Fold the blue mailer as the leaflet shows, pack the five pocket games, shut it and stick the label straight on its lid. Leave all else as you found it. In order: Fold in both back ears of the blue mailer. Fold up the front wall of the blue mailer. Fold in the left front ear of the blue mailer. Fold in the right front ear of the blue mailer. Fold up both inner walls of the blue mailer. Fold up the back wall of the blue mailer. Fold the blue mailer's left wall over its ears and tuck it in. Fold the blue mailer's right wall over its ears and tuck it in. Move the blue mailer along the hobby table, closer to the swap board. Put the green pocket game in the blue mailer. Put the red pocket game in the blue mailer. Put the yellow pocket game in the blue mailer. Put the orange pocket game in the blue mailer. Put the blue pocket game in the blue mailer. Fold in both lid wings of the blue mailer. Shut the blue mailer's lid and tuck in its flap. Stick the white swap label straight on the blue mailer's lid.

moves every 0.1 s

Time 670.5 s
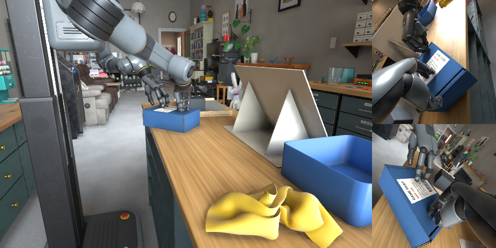C516 R496551485501598518505482598000t515547621i524550624m506551624r487552621e457477380 L466550518510599512421500561063t517474623i529396624m506395625r487460566e386503597

R494506492499506501500 L509503503i501492497
R493506490500507501500 L509502502i501494498
R492506490500507501500 L510502502i500499500
R491506491499507501500 L511502502i500504502m500499501
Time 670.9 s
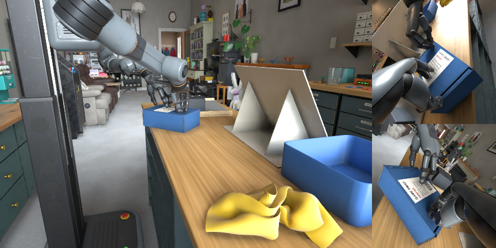C516 R494551482503598518514481597000t515547621i524550624m506551624r487552621e451477377 L469550519509599512421500561065t517474623i530390622m506398624r487460566e389503597

R491506492499507501500 L512502502i499506502m500497501
R493506493499507501500 L512503502m500493501
R494505495499505501500 L510503501t501497499i500502501m500492500
R495505496499504501500 L507503501i499505502m500493499
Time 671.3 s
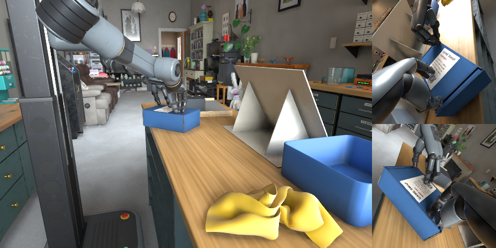C516 R492551480505598518522482596000t515547621i524550624m506551624r487552621e445479375 L473550519510599512421500561063t517474623i529396624m506395625r487460566e392503596

R496505497 L505503500i499508502
Lt500496499i499509502m500502498
Li499507502m500505500
Li499508502m500505500
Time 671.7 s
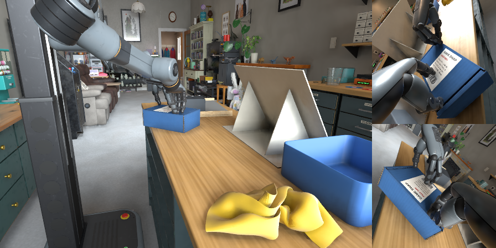C516 R491551480505598518525482595000t515547621i524550624m506551624r487552621e443479375 L474550519509599512421500561065t518477623i529399625m506392624r487460566e393503596

Lm500503501
Li500504501
L501500502i500502501
R498504499 L500495502i500501500
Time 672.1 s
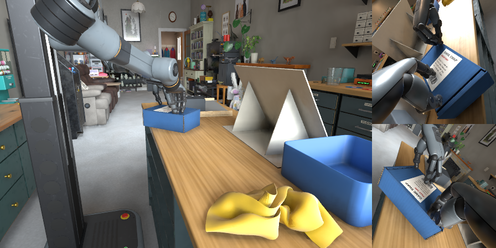C516 R491551480505598518525482595000t515547621i524550624m506551624r487552621e443479374 L474550519509599512421500561058t518472622i528401626m506395625r487460566e393503596

L492490496i500497499
L481487489i501492498e495500500
L469490482
L461494476i501495498
